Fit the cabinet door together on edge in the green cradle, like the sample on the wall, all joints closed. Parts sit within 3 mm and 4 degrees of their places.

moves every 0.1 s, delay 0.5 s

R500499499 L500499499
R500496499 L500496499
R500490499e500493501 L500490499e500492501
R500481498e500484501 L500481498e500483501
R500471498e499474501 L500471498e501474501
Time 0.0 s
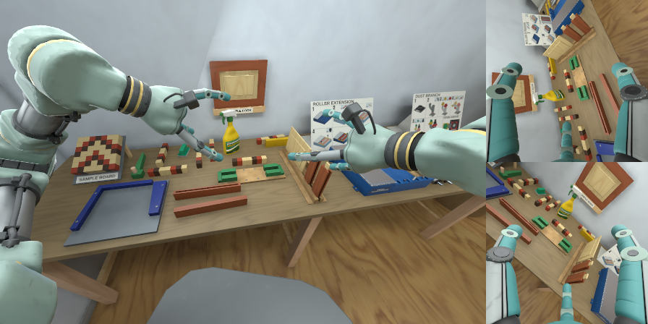C540 R548556332462548579589495546142t500418647i571541647m429541647e632557273 L480547338560562551530542414142t500582647i571459647m429459647e388552309 E507540

R499464498e499468502 L500464498e501468501
R499464498e499468502 L500464498e501468502
R499466499e499469501 L500465499e501469501
R500467499e500470501 L500467499e500470501
R500468499e500471500 L500469499e500471501
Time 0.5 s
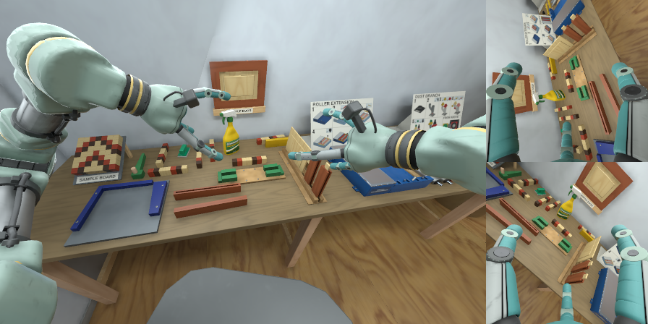C540 R548556332462548579589496546142t500418647i571541647m429541647e632557273 L480547338560562551530542414142t500582647i571459647m429459647e388551309 E507540

R500469499e500471500 L500470499e500471500
R500471499e500473500 L500472498e499473500
R500477499e501477499 L499477498e499477500
R500485498 L499485498
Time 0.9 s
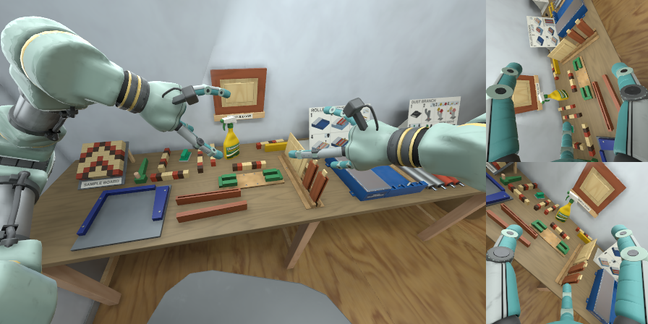C540 R548554332462548579589496546142t500418647i571541647m429541647e632556273 L480546338560562551530542414142t500582647i571459647m429459647e389551309 E507540

hold
hold
hold
hold
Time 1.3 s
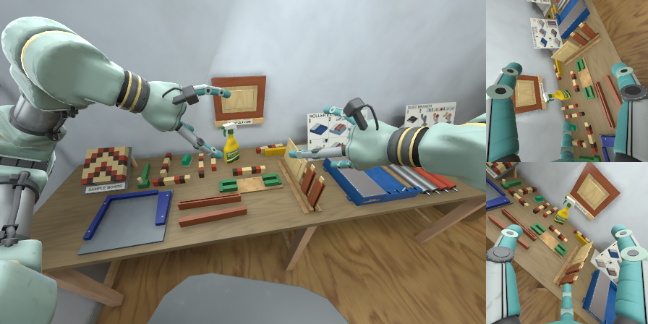C540 R548554332462548579589496546142t500418647i571541647m429541647e632556273 L480546338560562551530542414142t500582647i571459647m429459647e389551309 E507540

hold
hold
B501501503
B506503513
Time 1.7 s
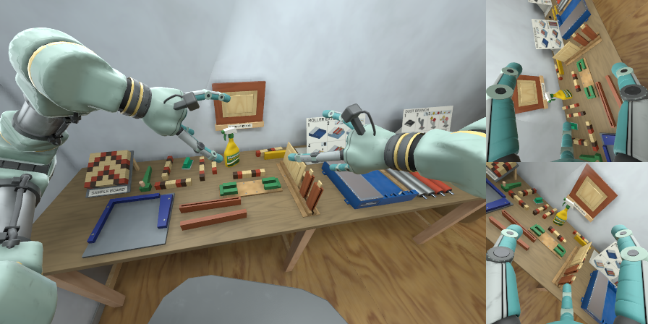C540 R548557332462548579589496546142t500418647i571541647m429541647e633558272 L480548338560562551530542414142t500582647i571459647m429459647e388552309 E507540

B513506528
B521510545
B527514559
B532517569
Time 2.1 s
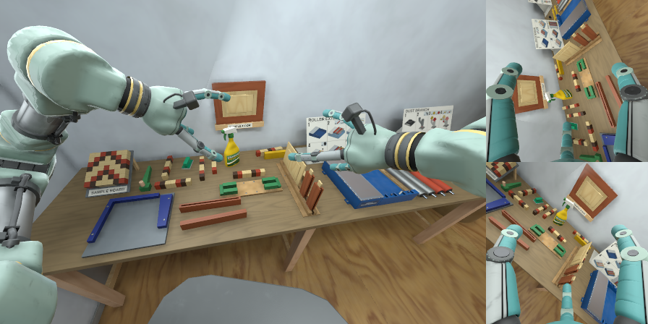C540 R548556332462548579589496546142t500418647i571541647m429541647e633557272 L480548338560562551530542414142t500582647i571459647m429459647e388552308 E507540

L496500502 B534518575
R497498498 B535519578
B534519576
B532517571
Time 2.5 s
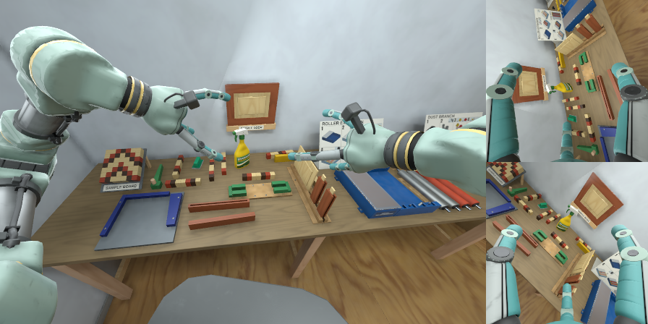C540 R548556333461548579589496546142t500418647i571541647m429541647e633558270 L480547339560562551530542414142t500582647i571459647m429459647e389552312 E507540

B527514561
B521511549
B515508533
B508504517
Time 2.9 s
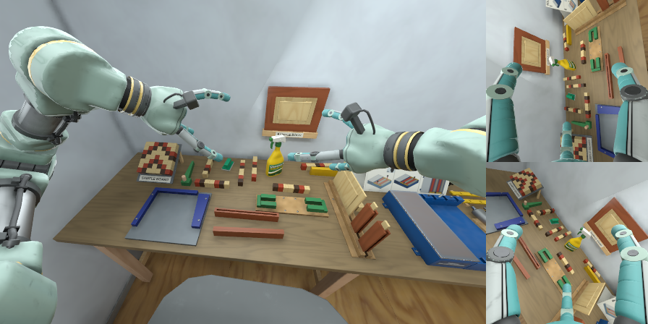C541 R548557332461548579589496546142t500418647i571541647m429541647e634557266 L480548338560562551530541414142t500582647i571459647m429459647e391552308 E507540

hold
hold
hold
hold
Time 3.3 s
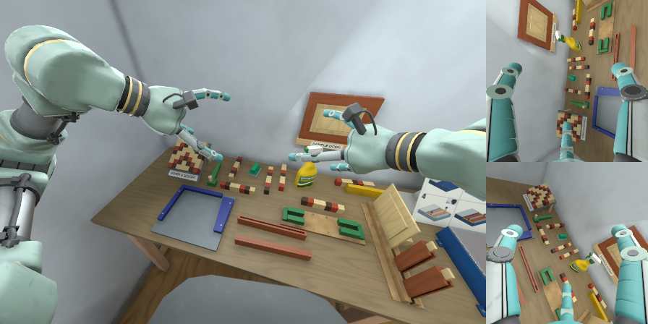C541 R548556331462548579589495546142t500418647i571541647m429541647e634557268 L480548338560562551530541414142t500582647i571459647m429459647e390552308 E507540

hold
hold
hold
hold
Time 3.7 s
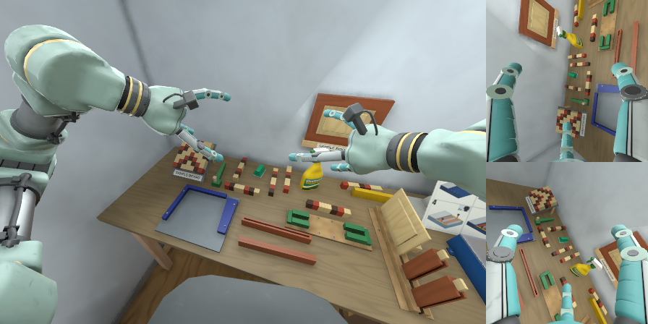C540 R548556331462548579589495546142t500418647i571541647m429541647e633557272 L480547338560562551530542414142t500582647i571459647m429459647e388552309 E507540

hold
hold
hold
hold
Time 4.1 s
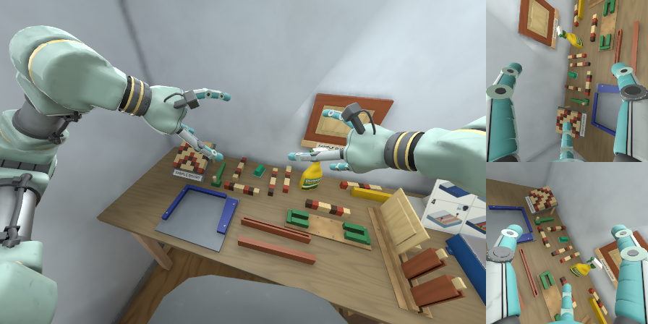C540 R548556332462548579589496546142t500418647i571541647m429541647e633557272 L480548339560562551530542414142t500582647i571459647m429459647e388552308 E507540

hold
E494500
E473500
E442500
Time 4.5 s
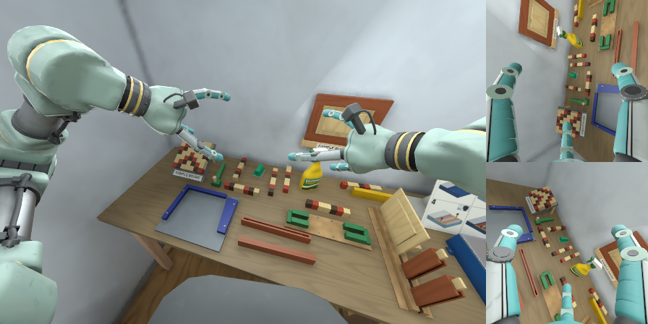C540 R548556332462548579589496546142t500418647i571541647m429541647e632557273 L480547338560562551530542414142t500582647i571459647m429459647e388552309 E507540

E413501
E400501
E409501
E438500
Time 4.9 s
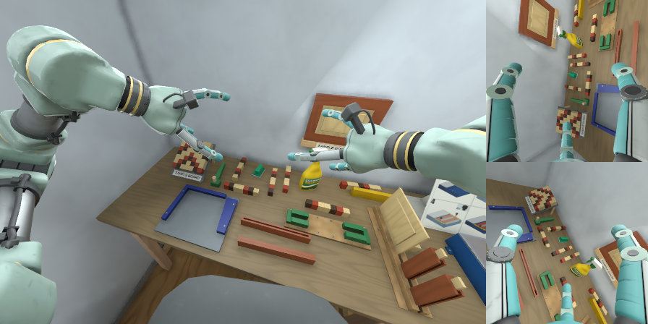C540 R547556332461548578588496547142t500418647i571541647m429541647e632557273 L479548338560562551531542414142t500582647i571459647m429459647e388552308 E507540

hold
hold
hold
hold
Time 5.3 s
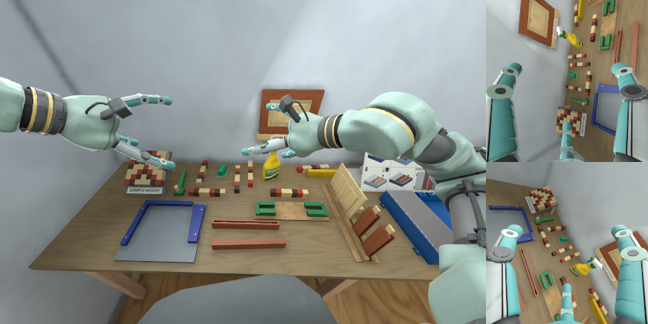C540 R512556342438548562569496572142t500418647i571541647m429541647e611557313 L445547326540562568556542428142t500582647i571459647m429459647e368552268 E488540

hold
hold
hold
R500499498
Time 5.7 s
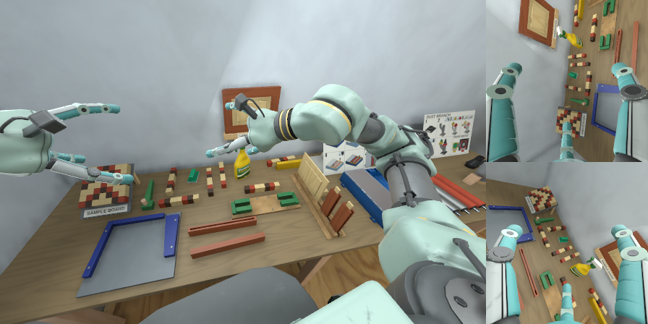C540 R493556342429548551557496582142t500418647i571541647m429541647e596557329 L430547316529562573567542438142t500582647i571459647m429459647e363552246 E479540

R499499497499499500500
R498500495497499501500
R497501493495498502500
R495503491493497502500e500502500
R494504489491497503500e499502500
R492505486489496503500e499503501
R491505483487495504500e497505501
R489505480485494505500e498505501
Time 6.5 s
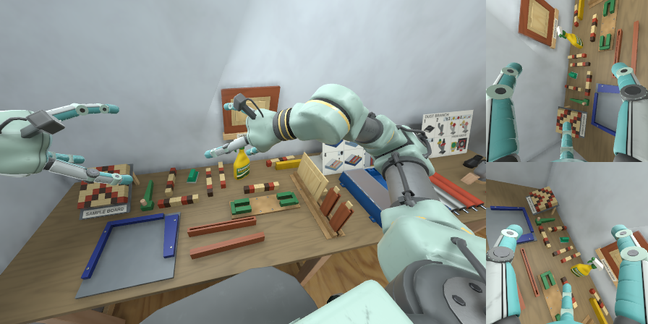C540 R493556341428549550556497583142t500418647i571541647m429541647e595557330 L430547316529562573567542438142t500582647i571459647m429459647e363552246 E479540

R488504478482494506500e497505501
R488504475479494506500e499505501
R487503472477493507500e497506501
R487500470474493508500e498508501
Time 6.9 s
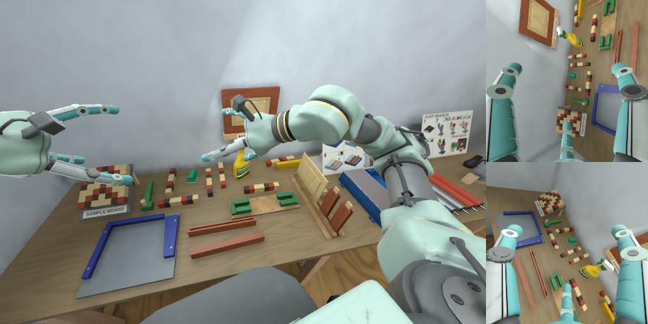C540 R491558338425551543553507585142t500418647i571541647m429541647e595558330 L430548316529562573567542439142t500582647i571459647m429459647e363552246 E479540

R487498467472493509500e498510501
R487494466469493509500e497508501
R488491465466493509500e496508501
R488486465463493509500e496510502
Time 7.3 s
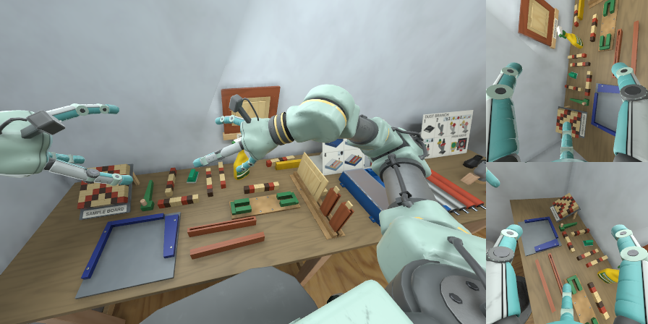C540 R487560331420553528547526585142t500418647i571541647m429541647e595559330 L430548316529562573567542438142t500582647i571459647m429459647e363552246 E479540

R489482465461494510500e496509501
R490476467458494510500e497510501
R492470470456495510500e496510501
R493465474453495510500e496512501
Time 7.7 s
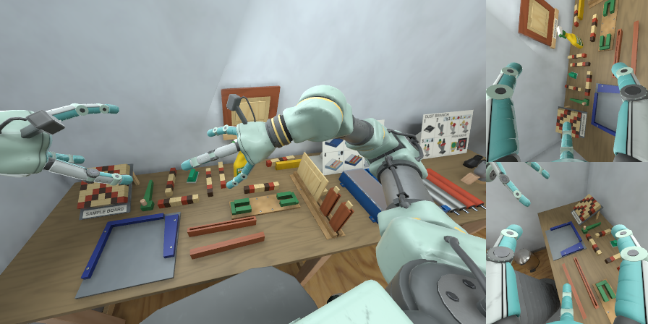C540 R482559320413550503536558573142t500418647i571541647m429541647e594562330 L430548316529562573567542438142t500582647i571459647m429459647e363552246 E479540

R495460479450495510500e495514501
R495456486448496510500e495513501
R497452494445497509500e495511500
R498450502443497508500e494513501
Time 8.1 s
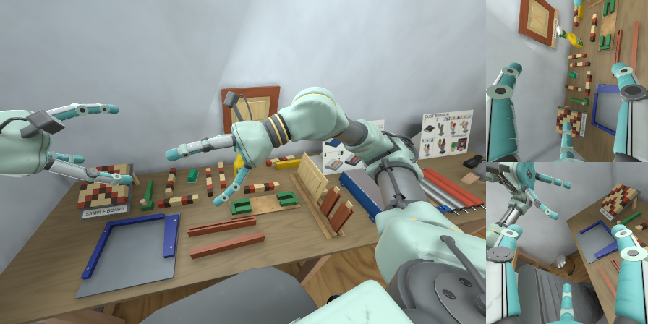C540 R479554310410539481526583549142t500418647i571541647m429541647e593563331 L430548316529562573567542438142t500582647i571459647m429459647e363552246 E479540

R499450512441497508500e496513500
R500451521440497508500e495515500
R501453531439498507500e495514500
R502457540438498506500e494514500
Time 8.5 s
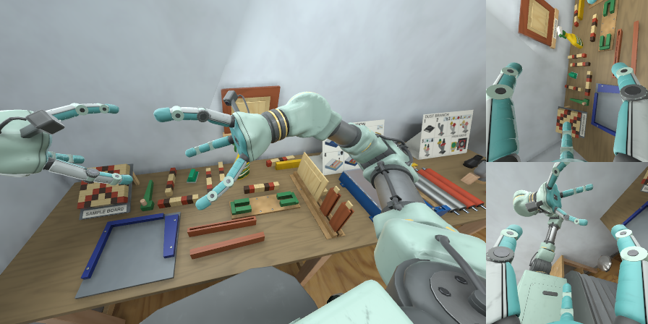C540 R477541304408514463515599500142t500418647i571541647m429541647e592566331 L430547316529562573567542438142t500582647i571459647m429459647e363552246 E479540

R503463547438498505500e495514500
R503470553437497505500e495513500
R503478557438497504500
R503487560437497503500
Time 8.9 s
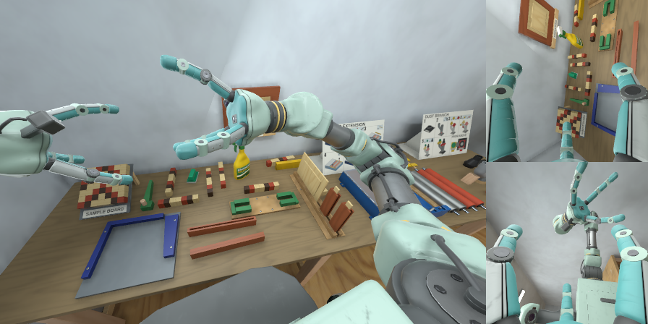C540 R476526307410482461509581443142t500418647i571541647m429541647e591569331 L430548316529562573567542438142t500582647i571459647m429459647e363552246 E479540

R502497563438497503500
R502506564438498502500
R501517563438498502500
R500526560439498500500e497509499
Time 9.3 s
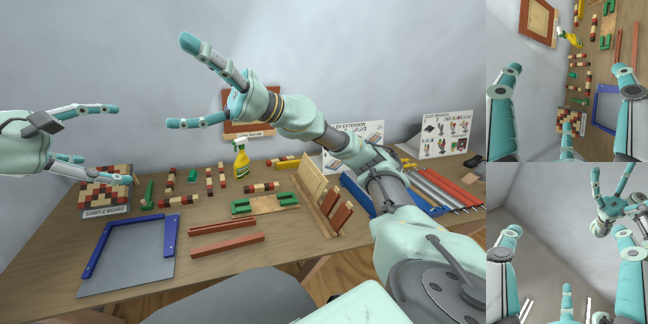C540 R477514322412457480507529405142t500418647i571541647m429541647e590572331 L430548316529562573567542439142t500582647i571459647m429459647e363552246 E479540

R499536555439498500500e496510499
R498543549440498499500e497510499
R498550542441498498500e497508499
R498555535443499497500e498508499
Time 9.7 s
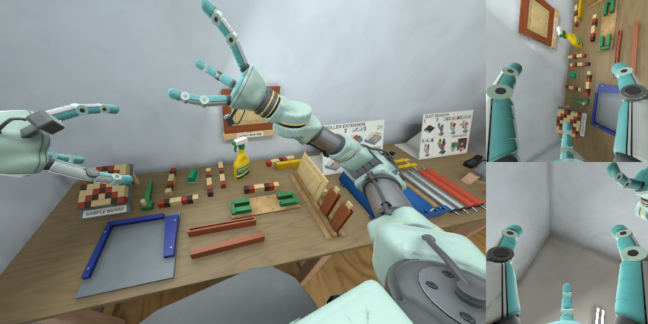C540 R478512343413451509511465407142t500418647i571541647m429541647e590575330 L430547316529562573567542439142t500582647i571459647m429459647e363552246 E479540

R498559527445499496500e498508499
R498561518446499496500e498508499
R498561510448498495500e497506500
R499560502450498495500e499506499
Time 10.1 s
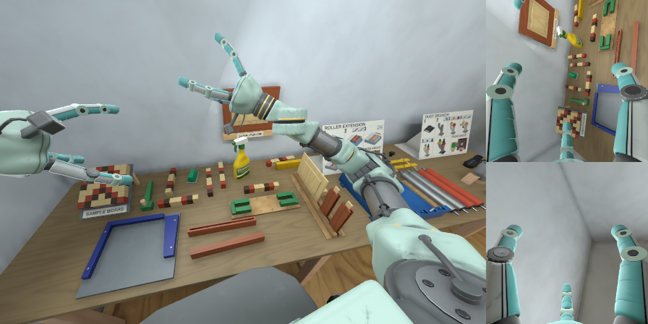C540 R477526363413468537512412454142t500418647i571541647m429541647e589579330 L430548316529562573567542438142t500582647i571459647m429459647e363552246 E479540

R500559495452498494500e498505499
R501556489455498493500e498505499
R502552484457498492500e497505500
R503548479460497492500e496505500
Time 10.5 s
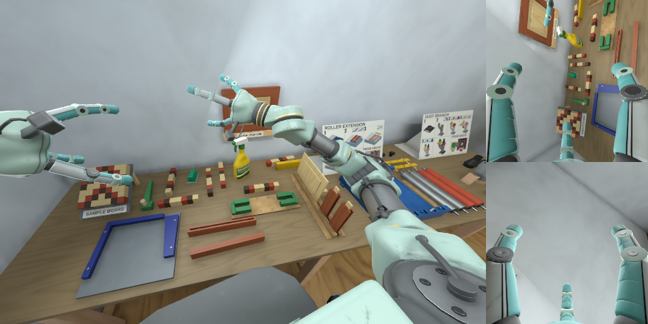C540 R476543371412493546510401504142t500418647i571541647m429541647e589581329 L430548316529562573567542439142t500582647i571459647m429459647e363552246 E479540

R504543476462497492500e497505500
R505538473465497492500e496504500
R506533472467497492500e497504500
R506529471470496492500e497504500
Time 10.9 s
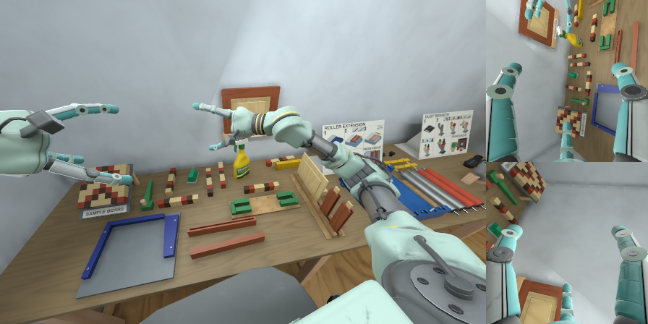C540 R476564369411524539503418557142t500418647i571541647m429541647e588583328 L430547316529562573567542438142t500582647i571459647m429459647e363552246 E479540

R507525471472496492500e497504500
R507521472475496493500e497504500
R507518474477496493500e497504500
R507515476480496494500e497504500
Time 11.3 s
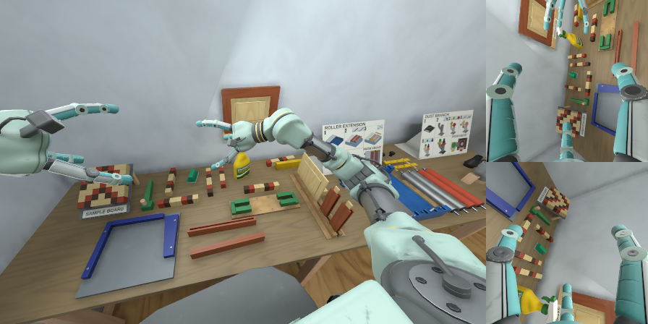C540 R477576363413542525496442581142t500418647i571541647m429541647e588584328 L430547316529562573567542438142t500582647i571459647m429459647e363552246 E479540

R507512477482497494500e497503500
R506509479484497495500e497503500
R506506482487497496500e497503500
R505505485489497497500e497503500
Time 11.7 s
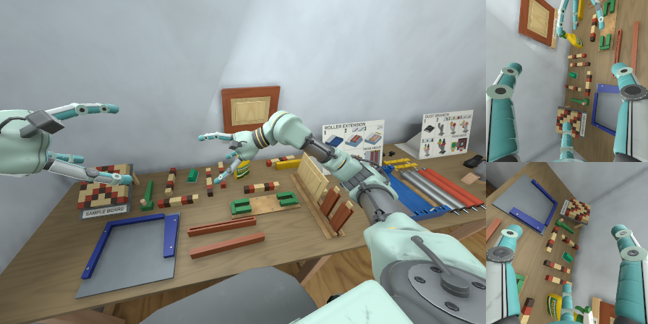C540 R479585354416554507489469594142t500418647i571541647m429541647e588585328 L430547316529562573567542438142t500582647i571459647m429459647e363552246 E479540

R504503488492498497500e497502501
R503502491494499497500e497501501
R502501493496499498500
hold
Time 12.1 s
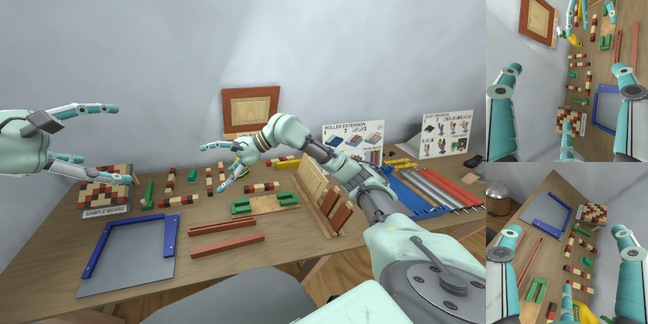C540 R481589347419559494484489598142t500418647i571541647m429541647e588586327 L430547316529562573567542438142t500582647i571459647m429459647e363552246 E479540

hold
hold
R501499499
hold
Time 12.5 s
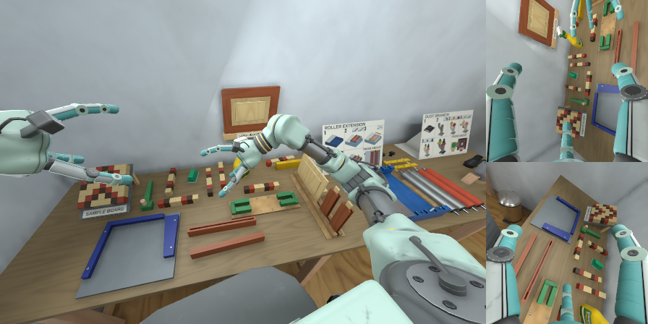C540 R483591343421560486482499598142t500418647i571541647m429541647e587587327 L430547316529562573567542438142t500582647i571459647m429459647e363552246 E479540

hold
hold
hold
R501497498
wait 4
R499509498t500507500i494496500m506496500
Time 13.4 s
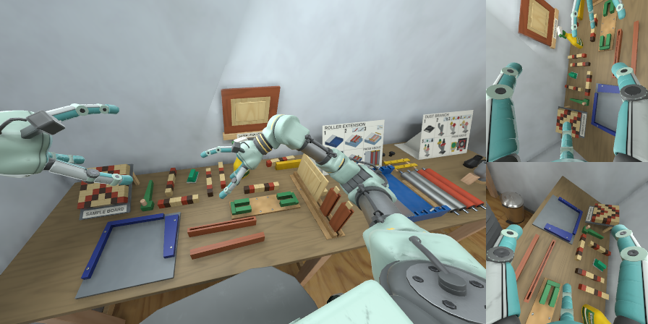C540 R483591343422560485481500598142t500418647i571541647m429541647e588587327 L430548316529562573567542438142t500582647i571459647m429459647e363552246 E479540

R498521498t500512500i490494500m510494500
R496539498t500511500i490495500m510495500
R495552499t500509499i491495499m509495499
R494563499t500506500i491495500m509495500
R493568499t500505500i491494500m509494500e492543479
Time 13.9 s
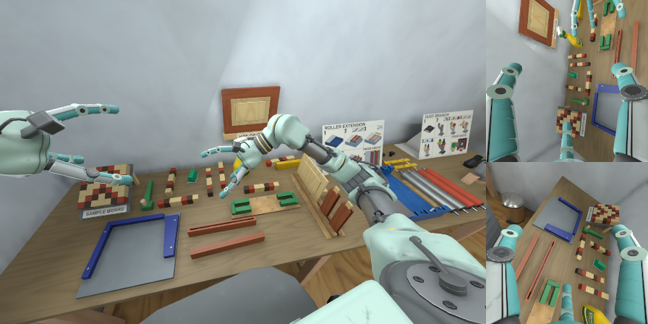C540 R483591342422560485481500598142t500418647i570541647m430541647e588586327 L430548316529562573567542438142t500582647i571459647m429459647e363552246 E479540

R493571499t500505500i490494500m510494500e490544477
R493572498t500507500i490494500m510494500e488544476
R493572499t500508500i490494500m510494500e487541475
R493571498t500508500i490494500m510494500
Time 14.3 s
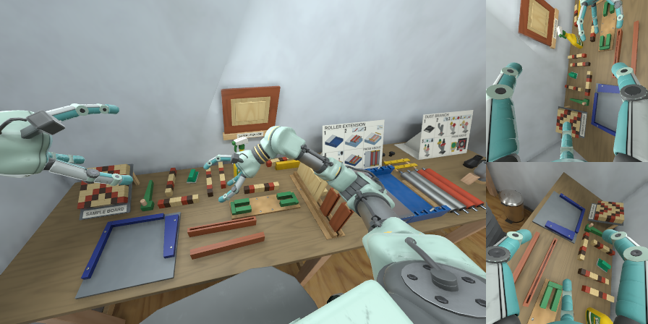C540 R482602342422560485481500598117t500433647i557533647m443533647e588592325 L430548316529562573567542438142t500582647i571459647m429459647e363552246 E479540

R493568499t500508500i490494500m510494500
R494562499t500508500i489494500m511494500
R495551499t500508500i489494500m511494500
R497538498t500512500i495497500m505497500
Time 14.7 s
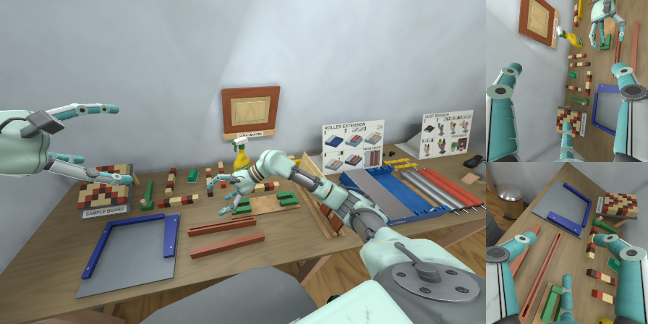C540 R479624342422560485481500598093t500441647i545526647m455526647e585605318 L430547316529562573567542439142t500582647i571459647m429459647e363552246 E479540

R498522498t500512500i496498500m504498500
R500511499t500512500
Rt500503499i493496498m507496498
Rt500509497i485492495m515492495
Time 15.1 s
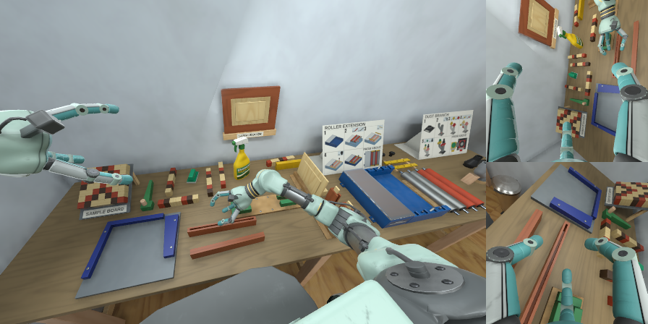C540 R477645342422560485481500598067t500451647i533519647m467519647e581616311 L430547316529562573567542438142t500582647i571459647m429459647e364552246 E479540

Rt500503499i498499499m502499499
Rt500508499i496497499m504497499
Rt500499502i508505503m492505503
Ri507504502m493504502
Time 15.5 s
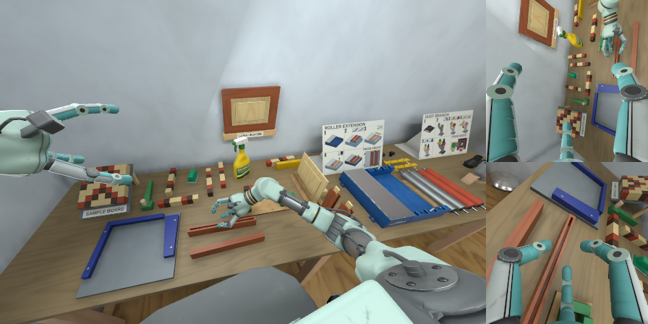C540 R476653342422560485481500598050t500465647i528516647m472516647e579620308 L430547316529562573567542438142t500582647i571459647m429459647e364552246 E479540

hold
hold
hold
hold
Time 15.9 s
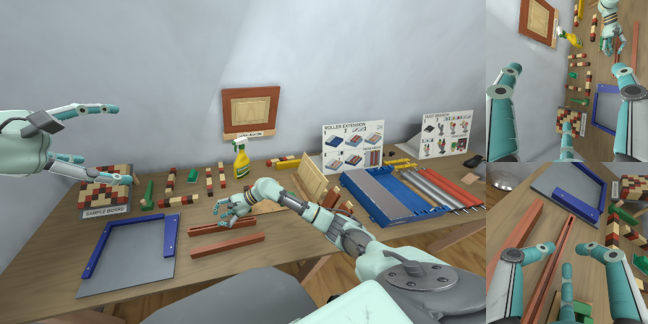C540 R476653342422560485481500598034t500472645i520512645m480512645e579620308 L430547316529562573567542438142t500582647i571459647m429459647e364552246 E479540

R496506499
R492514499
R488522498
R488526497
R489525497
R491523497
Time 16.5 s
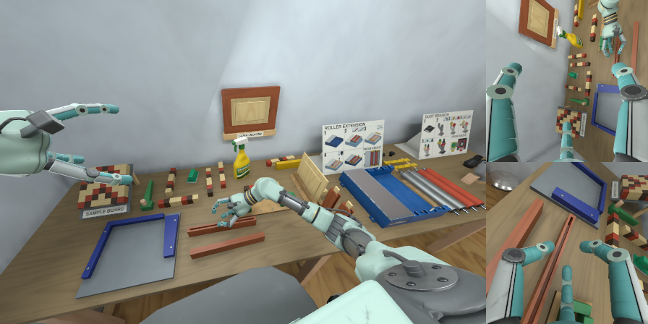C540 R476653342422560485481500598047t500469647i527516646m473516647e579620308 L430547316529562573567542439142t500582647i571459647m429459647e364552246 E479540

R492519497
R494516497
R496511498
hold
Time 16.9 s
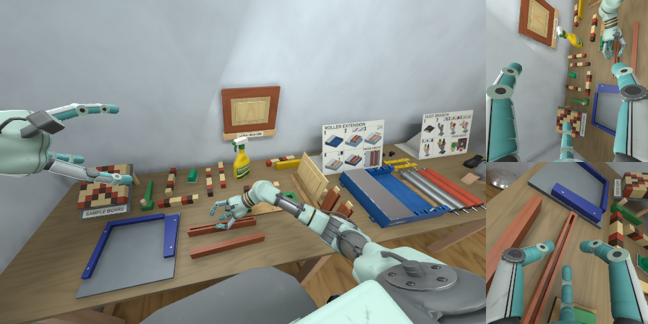C540 R474659342422560485481500598047t500469647i527516647m473516647e575622307 L430547316529562573567542439142t500582647i571459647m429459647e364552246 E479540

hold
hold
hold
Rt500505500i497498500m503498500
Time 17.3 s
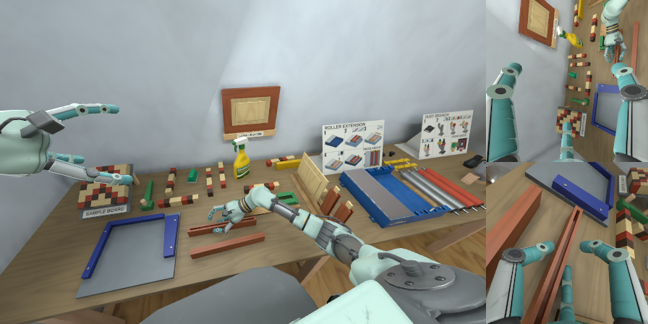C540 R471666342422560485481500598047t500469647i527516647m473516647e571625305 L430547316529562573567542439142t500582647i571459647m429459647e364552246 E479540

Rt500506500i496498500m504498500
Rt500506500i496498500m504498500
Rt500506500i496498500m504497500
Rt500506500i496497500m504497500
Rt500500499i496497500m504497500
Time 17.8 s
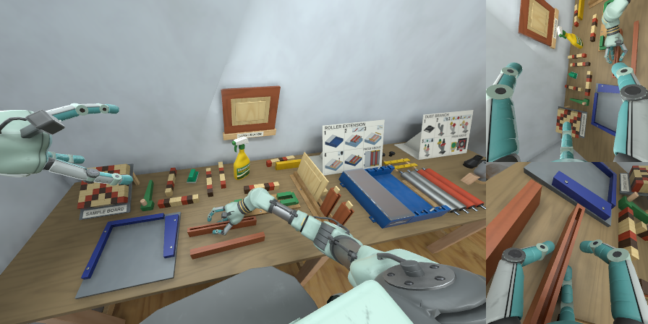C540 R470667342422560485481500598047t500469647i527516647m473516647e570625305 L430547316529562573567542439142t500582647i571459647m429459647e364552246 E479540

Ri496497500m504498500
Rt500498500i496498500m500501500
Ri496498500m499501500
Ri496498500
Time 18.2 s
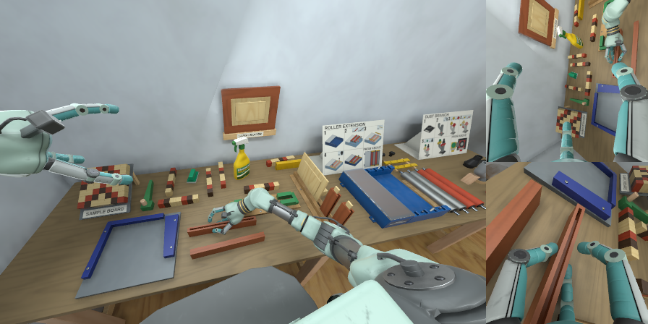C540 R470667342422560485481500598036t500476647i523514647m477513647e570625305 L430547316529562573567542438142t500582647i571459647m429459647e364552246 E479540

Rt500501500i499500500m501499500
Rt500510496i489493494m512493495
Rt500516493i481489489m520488490
Rt500512495i486491492m513492493
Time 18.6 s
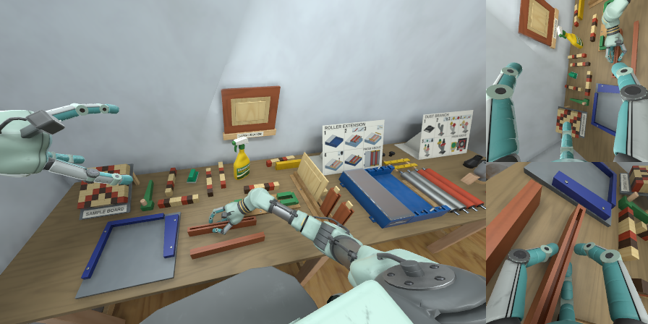C540 R470667342422560485481500598029t500476646i518510647m481511647e570625305 L430547316529562573567542439142t500582647i571459647m429459647e364552246 E479540

R501498499t500515493i490490493m508491494
R501493499t500518491i493488493m507490494
R501486499t500520491i492487493m507489494
R501477499i493486493m507488494
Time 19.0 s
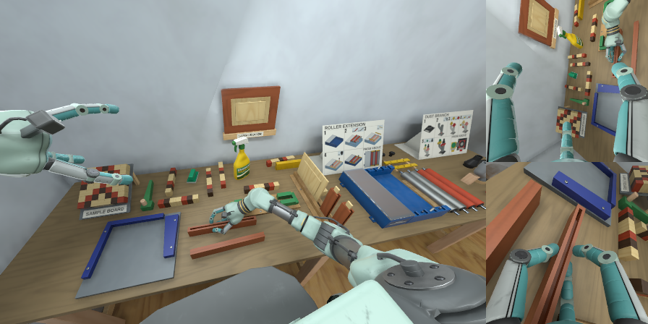C540 R470667342422560485481500598021t500478646i513509645m485510645e570625305 L430547316529562573567542438142t500582647i571459647m429459647e364552246 E479540

R500470499t500520490m506488494e504493507
R500464499t500519490i487488489m513489490
R500461499t500522489i485486487m516488488
R501465500t500524487i483485484m518486485
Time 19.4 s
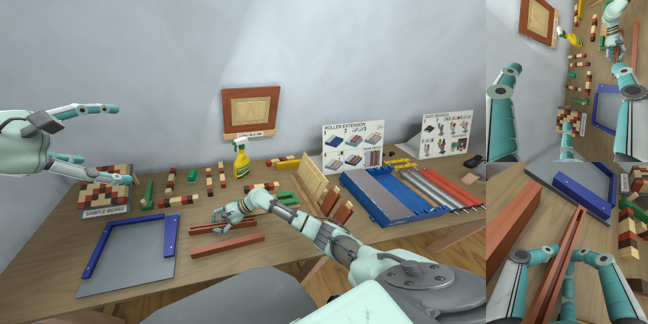C540 R470667341422560485481500598014t500478646i506508643m491509642e570625305 L430547316529562573567542438142t500582647i571459647m429459647e364552246 E479540

R501471499t500525486i483483484m518485484
R501481499
hold
hold
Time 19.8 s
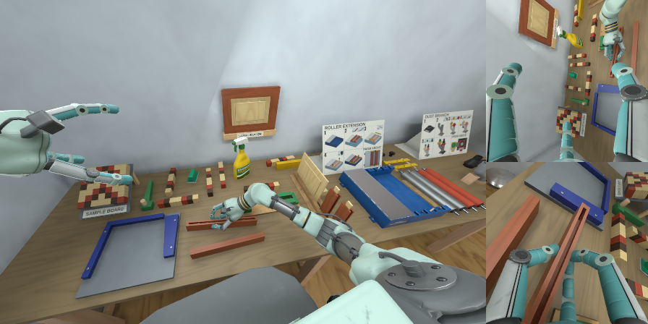C540 R470657341422560485482500598013t500478646i504509642m493508642e573623307 L430547316529562573567542438142t500582647i571459647m429459647e364552246 E479540

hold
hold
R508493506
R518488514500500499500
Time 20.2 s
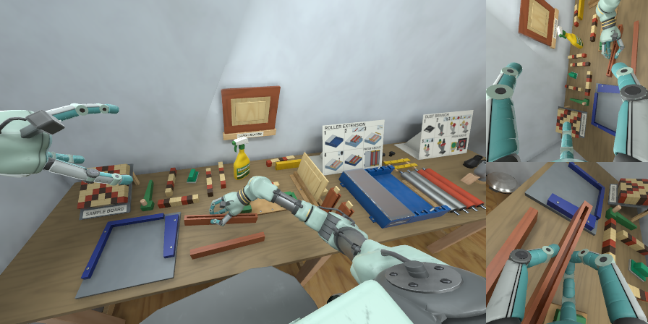C540 R470650341422560485481500598012t500479646i504509642m493509642e574620310 L430547316529562573567542438142t500582647i571459647m429459647e364552246 E479540

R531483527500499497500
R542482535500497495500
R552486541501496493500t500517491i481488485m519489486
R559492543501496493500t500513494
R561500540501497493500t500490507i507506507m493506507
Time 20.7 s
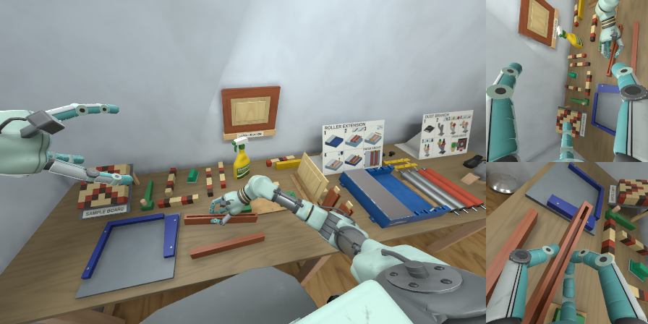C540 R471649342422560485481500598012t500479646i504509642m493509642e574620310 L430547316529562573567542439142t500582647i571459647m429459647e364552246 E479540

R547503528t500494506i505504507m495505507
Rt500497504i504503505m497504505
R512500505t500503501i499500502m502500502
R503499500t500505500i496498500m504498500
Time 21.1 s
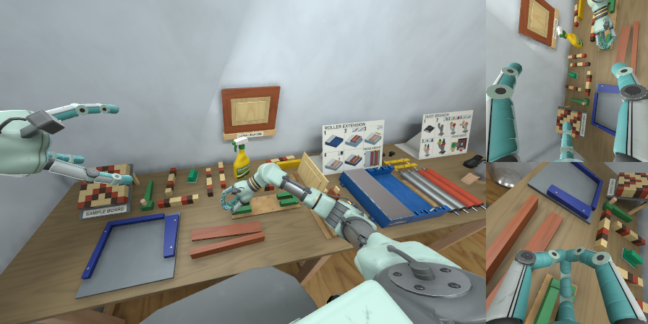C540 R485645354426565483478501598000t500491641i504501640m494501640e581610316 L430547316529562573567542439142t500582647i571459647m429459647e364552246 E479540

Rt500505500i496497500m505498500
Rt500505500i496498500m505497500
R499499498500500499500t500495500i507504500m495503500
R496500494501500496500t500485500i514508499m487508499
